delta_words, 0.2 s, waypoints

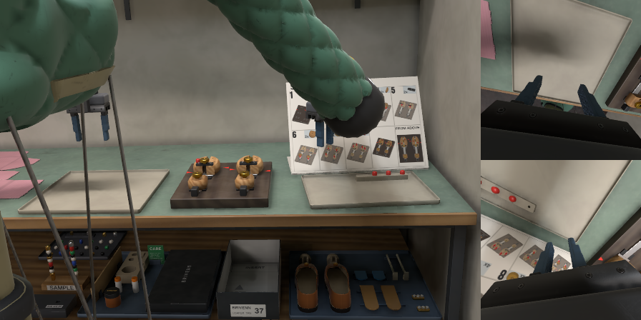R 226 385 1421, 0 100 0, -77 0 -64, 29. L -441 335 1412, 0 100 0, 100 0 -9, 70. Base. Camera 507, -1 29 96, 100 5 0

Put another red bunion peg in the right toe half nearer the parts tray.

R right 51 down 2 near 6 tipaway 0 L right 0 B500500500
